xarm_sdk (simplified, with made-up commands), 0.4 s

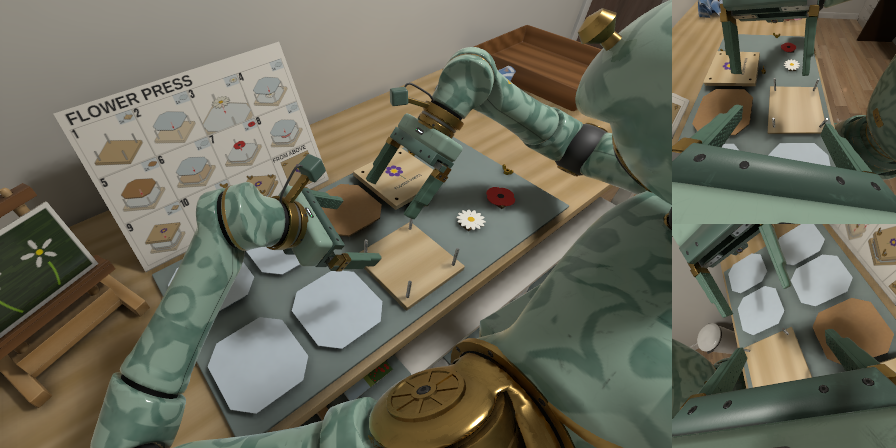R 483 27 139, -7 66 -75, 99 -5 -14, 110. L 448 127 136, 5 -80 -59, -99 4 -14, 110. Base. Camera 86 345 595, 61 -32 -73, -50 -87 -3
right.set_servo_cartesian([482.6, 27.0, 139.3, -169.3, -40.4, 80.0])
right.set_gripper_position(850)
left.set_servo_cartesian([448.0, 126.7, 135.8, -166.6, -52.4, -103.1])
left.set_gripper_position(850)
base.move(0.0, 0.0, 0.0)

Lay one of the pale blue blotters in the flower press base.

right.set_servo_cartesian([482.3, 26.9, 139.6, -169.4, -40.4, 80.0])
left.set_servo_cartesian([447.6, 126.6, 136.0, -166.6, -52.4, -103.1])
base.move(-31.5, 3.0, 8.7)
